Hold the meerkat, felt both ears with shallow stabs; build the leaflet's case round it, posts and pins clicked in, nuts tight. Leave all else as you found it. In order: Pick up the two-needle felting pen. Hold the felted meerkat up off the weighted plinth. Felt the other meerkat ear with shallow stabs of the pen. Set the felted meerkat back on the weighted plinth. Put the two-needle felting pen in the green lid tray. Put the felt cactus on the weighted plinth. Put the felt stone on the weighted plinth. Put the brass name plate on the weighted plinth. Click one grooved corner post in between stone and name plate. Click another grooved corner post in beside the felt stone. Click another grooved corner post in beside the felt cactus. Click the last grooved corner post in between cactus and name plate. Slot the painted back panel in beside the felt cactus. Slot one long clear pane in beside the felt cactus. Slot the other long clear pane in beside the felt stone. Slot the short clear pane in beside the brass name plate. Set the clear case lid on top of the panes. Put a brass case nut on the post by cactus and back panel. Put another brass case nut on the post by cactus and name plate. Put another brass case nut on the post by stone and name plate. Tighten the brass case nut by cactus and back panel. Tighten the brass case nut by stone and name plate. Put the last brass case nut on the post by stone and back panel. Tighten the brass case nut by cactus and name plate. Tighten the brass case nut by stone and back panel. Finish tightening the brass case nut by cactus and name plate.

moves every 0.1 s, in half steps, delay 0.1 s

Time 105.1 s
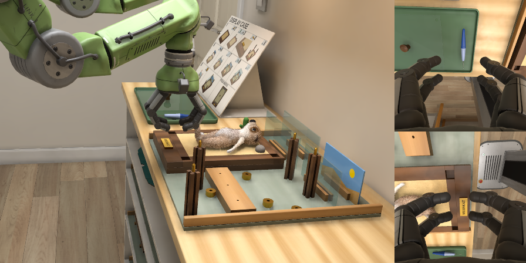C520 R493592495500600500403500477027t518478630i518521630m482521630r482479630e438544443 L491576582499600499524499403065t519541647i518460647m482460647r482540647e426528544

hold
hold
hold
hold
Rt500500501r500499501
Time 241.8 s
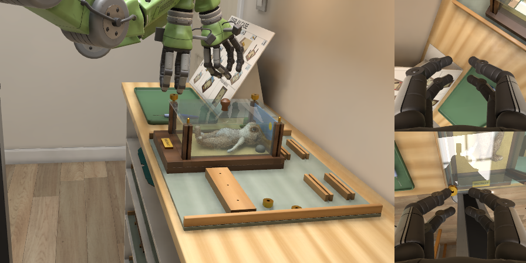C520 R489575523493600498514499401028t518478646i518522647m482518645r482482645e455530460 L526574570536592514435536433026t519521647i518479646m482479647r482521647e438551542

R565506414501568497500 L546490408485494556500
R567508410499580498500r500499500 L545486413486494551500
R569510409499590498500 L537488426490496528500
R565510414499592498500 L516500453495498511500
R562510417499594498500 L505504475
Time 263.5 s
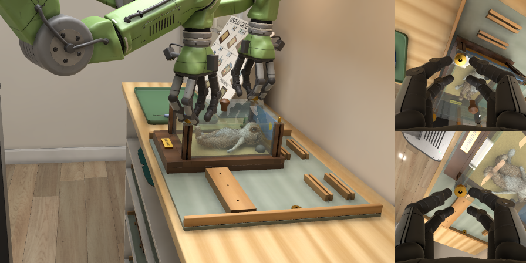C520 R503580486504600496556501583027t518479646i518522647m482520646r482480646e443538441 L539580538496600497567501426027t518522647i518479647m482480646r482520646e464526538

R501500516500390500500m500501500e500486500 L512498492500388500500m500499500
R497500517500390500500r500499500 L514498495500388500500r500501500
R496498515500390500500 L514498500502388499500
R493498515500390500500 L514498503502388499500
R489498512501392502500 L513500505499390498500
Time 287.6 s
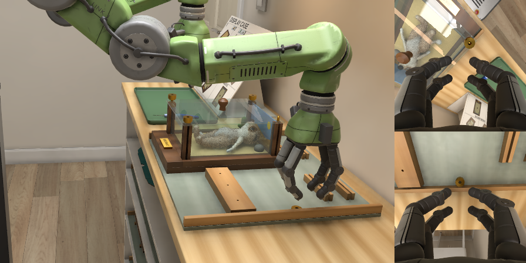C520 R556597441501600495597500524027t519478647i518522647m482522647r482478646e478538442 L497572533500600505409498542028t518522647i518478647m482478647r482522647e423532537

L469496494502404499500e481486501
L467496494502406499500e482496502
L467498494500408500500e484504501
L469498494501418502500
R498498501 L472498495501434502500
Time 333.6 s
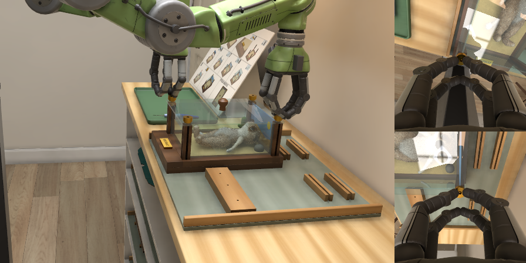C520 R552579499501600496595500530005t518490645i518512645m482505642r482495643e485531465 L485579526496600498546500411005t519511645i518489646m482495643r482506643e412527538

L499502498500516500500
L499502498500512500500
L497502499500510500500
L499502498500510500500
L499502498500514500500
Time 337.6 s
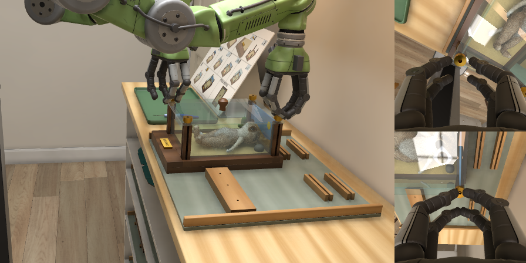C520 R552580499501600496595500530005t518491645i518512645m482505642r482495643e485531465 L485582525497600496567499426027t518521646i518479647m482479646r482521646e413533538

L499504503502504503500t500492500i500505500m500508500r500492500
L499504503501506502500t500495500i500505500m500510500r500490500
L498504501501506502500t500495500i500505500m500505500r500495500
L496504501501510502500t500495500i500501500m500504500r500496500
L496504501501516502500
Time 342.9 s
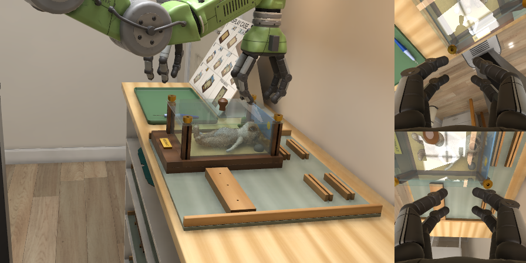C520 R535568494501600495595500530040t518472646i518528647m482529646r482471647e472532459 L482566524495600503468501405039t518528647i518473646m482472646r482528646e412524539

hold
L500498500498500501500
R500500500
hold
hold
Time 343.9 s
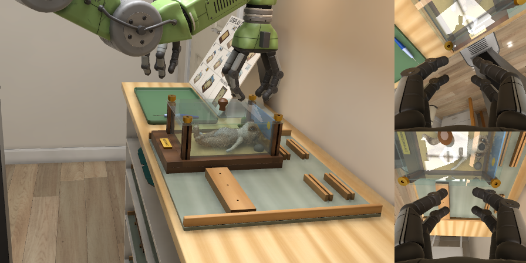C520 R532568493501600495595501530040t518472646i518528647m482528646r482471647e471532458 L481565523495600502468500405039t518528647i518473646m482472646r482528646e412523539

hold
hold
R497498499
hold
hold
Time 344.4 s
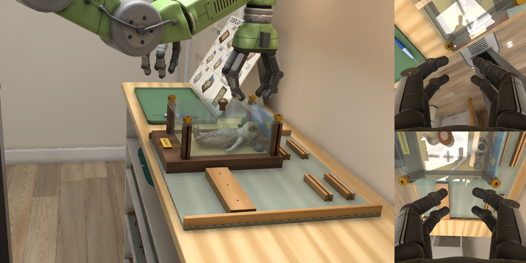C520 R532568493501600495595501530040t518472646i518528647m482528646r482471647e471532458 L481565523495600502468500405039t518528647i518473646m482472646r482528646e412523539

hold
hold
hold
hold
hold
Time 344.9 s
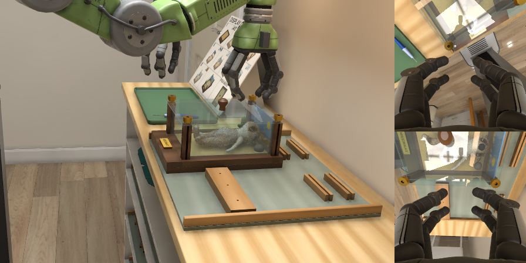C520 R532568493501600495595501530040t518472646i518528647m482528646r482471647e471532458 L481565523495600502468500405039t518528647i518473646m482472646r482528646e412523539

done
